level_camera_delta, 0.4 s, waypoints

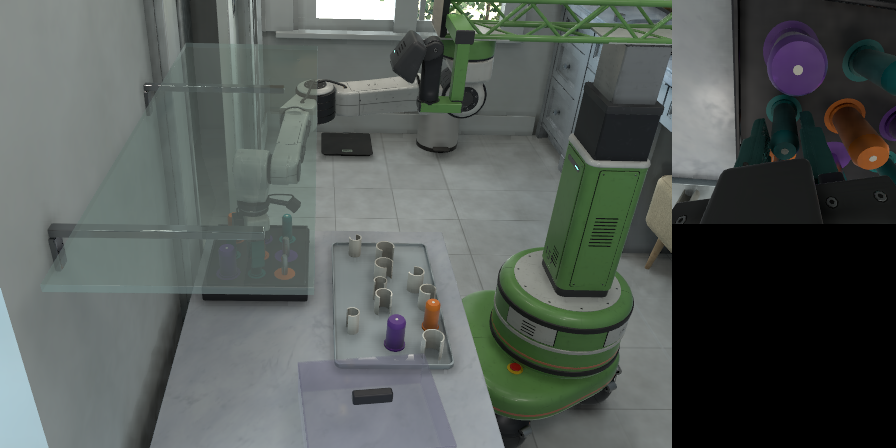R -156 844 1216, 0 100 0, -31 0 95, 32. Base. Camera 929, 1 53 85, 100 -3 0

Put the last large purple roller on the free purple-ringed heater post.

R510438494500500500500 B500500500
